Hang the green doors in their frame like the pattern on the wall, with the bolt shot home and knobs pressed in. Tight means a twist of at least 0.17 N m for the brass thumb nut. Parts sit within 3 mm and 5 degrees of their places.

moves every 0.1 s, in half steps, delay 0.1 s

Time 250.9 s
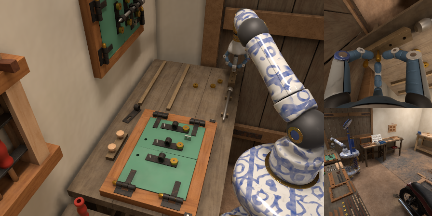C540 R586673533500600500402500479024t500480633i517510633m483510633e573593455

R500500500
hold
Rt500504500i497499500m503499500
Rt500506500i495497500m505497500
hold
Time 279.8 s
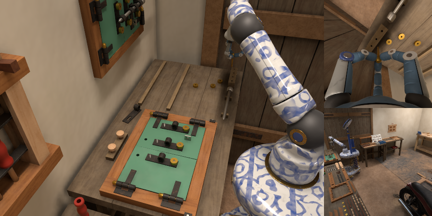C540 R579652523505600499402506519009t500488632i512507632m489506632e563584444

R446502400492482491500e456460414
R445500402492482491500e463464415
R443500401492482491500e470468413
R445500399492482491500e477472414
R446502400492482491500e483474416
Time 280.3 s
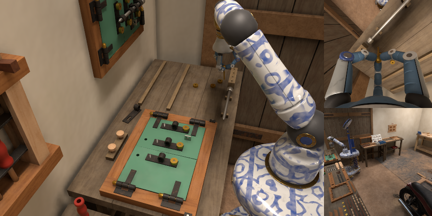C540 R564652497514599496401514503009t500488632i512507632m489506632e552573420

R445502402492482491500e487478420
R443500401492482491500e493482423
R445500402492482491500e496484425
R445500402491482492500e499488431
R445500402491482492500e502490433
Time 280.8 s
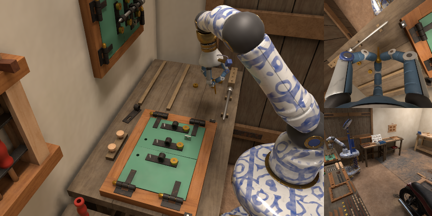C540 R549652469523597494404522484009t500488632i512507632m489506632e549566395

R445500402491482492500e504492437
R445500402491484492500e504494443
R446502403491484492500e505498449
R446502403490484494500e504500453
R445500402490484494500e501502456
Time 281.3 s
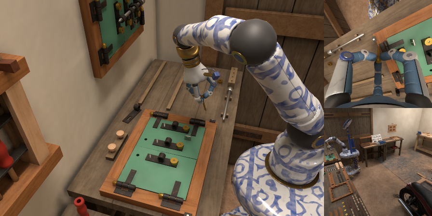C540 R536653445530595491409526469009t500488632i512507632m489506632e550565382

R445500402490484494500e499506459
R446500403490484494500e497510463
R446502403488484492500e495512466
R446500403490484494500e492514469
R445502402490484494500e489518470
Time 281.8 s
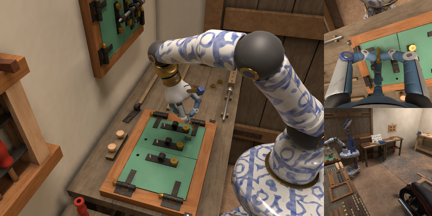C540 R521653419538592489417529453009t500488632i512507632m489506632e550567371

R445502402487484494500e484522473
R446502403487484494500e481524476
R445500405487484494500e480528477
R446502403487486494500e476532479
R448510407488486495500e472536481
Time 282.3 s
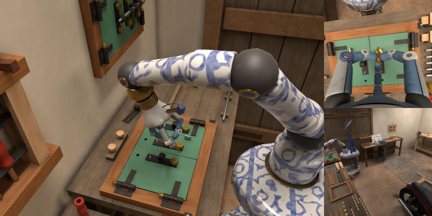C540 R505653390546588486428528437009t500488632i512507632m489506632e544575362

R461538432490490496500e471540485
R474564459493494499500e471540488
R485566484
R490552496499500504500
R488536505502502510500
